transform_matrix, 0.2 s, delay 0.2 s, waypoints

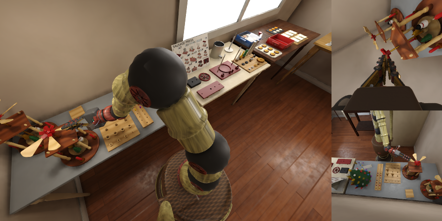R 467 515 1037, 18 96 -22, -47 -11 -88, 3. Base. Camera 40 168 1590, 50 -21 -84, -38 -92 0
matrix: 0.863 -0.470 0.183 0.467 -0.263 -0.110 0.958 0.515 -0.430 -0.876 -0.219 1.037; gripper: 0.003
base: 0.000 0.000 0.000

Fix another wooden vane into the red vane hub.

matrix: 0.825 -0.478 0.301 0.455 -0.367 -0.048 0.929 0.518 -0.430 -0.877 -0.215 1.037; gripper: 0.000
base: 0.000 -0.001 0.000
